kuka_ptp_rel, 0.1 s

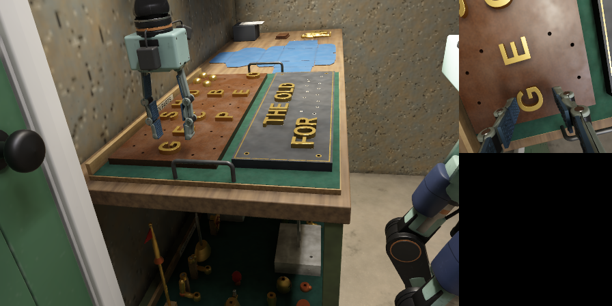R joints 3 56 32 70 -30 61 -58, 628 158 924, 0 0 -100, -100 1 0, 56. Torso joints 396. Base. Camera 327 777 1202, 26 -85 -46, -96 -24 -9

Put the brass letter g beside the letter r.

PTP_REL {A1 -0.32, A2 0.55, A3 -0.07, A4 -0.99, A5 -0.02, A6 0.36, A7 -0.14}
